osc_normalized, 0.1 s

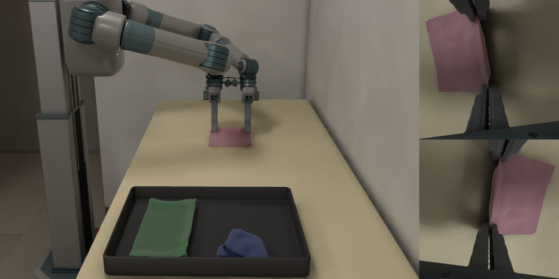R 483 52 25, 0 -38 -92, 0 -92 38, 4. L 619 52 23, -1 -38 -92, -1 92 -38, 3. Base. Camera 517 -1888 653, -3 94 -33, 100 3 -1

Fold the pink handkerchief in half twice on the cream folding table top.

[0.005, -0.001, 0.001, -0.001, 0.001, -0.013, 0.53, 0.000, 0.000, 0.000, 0.000, 0.000, 0.000, 0.54, 0.000, 0.000, 0.000]
